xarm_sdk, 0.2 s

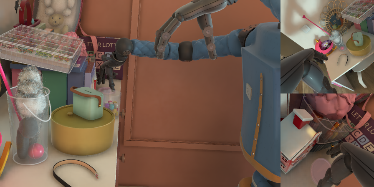R 661 -439 32, 0 0 -100, 50 -86 0, 96, tips 17 -10 123, 29 102 125, 6 104 125, -13 40 67. L 460 295 356, 0 0 -100, -100 0 0, 96, tips 17 13 122, 29 -106 123, 6 -107 125, -18 -107 121. Camera 601 1053 515, -6 -94 -33, -100 4 7
right.set_servo_cartesian([661.4, -439.5, 32.4, 179.9, 0.3, 30.1])
right.set_gripper_position(850)
right.move_thumb(16.7, -9.6, 122.6)
right.move_index(28.7, 102.1, 124.8)
right.move_middle(5.6, 103.6, 124.7)
right.move_ring(-13.1, 40.4, 66.5)
left.set_servo_cartesian([460.2, 295.4, 356.1, 179.9, 0.0, -90.0])
left.set_gripper_position(850)
left.move_thumb(16.9, 12.6, 122.0)
left.move_index(29.1, -106.0, 123.5)
left.move_middle(5.6, -106.9, 124.6)
left.move_ring(-18.0, -107.0, 121.0)

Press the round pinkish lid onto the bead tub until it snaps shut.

right.set_servo_cartesian([660.8, -438.9, 31.9, 179.8, 0.4, 30.3])
right.set_gripper_position(847)
right.move_thumb(16.7, -9.9, 123.5)
right.move_index(28.6, 103.9, 124.9)
right.move_middle(5.6, 103.2, 124.8)
right.move_ring(-13.2, 40.5, 66.6)
left.set_servo_cartesian([460.3, 295.4, 356.1, 179.9, 0.0, -90.0])
